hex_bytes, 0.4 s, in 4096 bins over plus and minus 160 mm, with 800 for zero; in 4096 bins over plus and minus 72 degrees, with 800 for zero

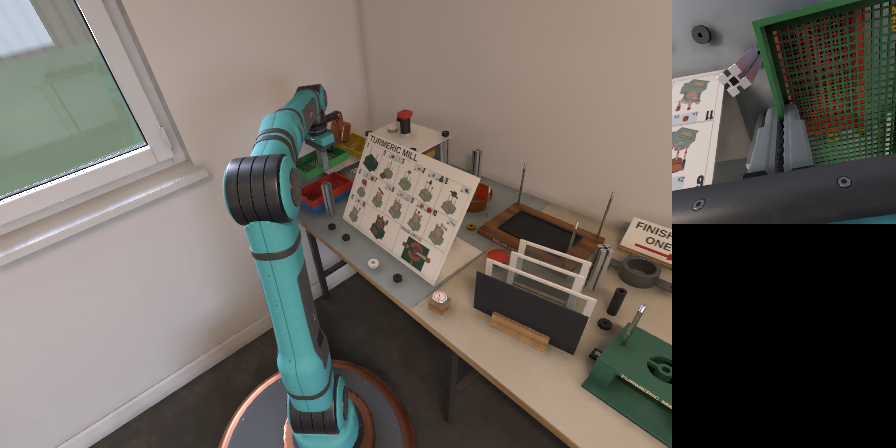R -130 585 1099, 0 100 0, -61 0 79, 3. Base. Camera 754, -9 60 79, 99 15 0

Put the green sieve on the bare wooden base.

6DF5D44368047FF62BF81800800800
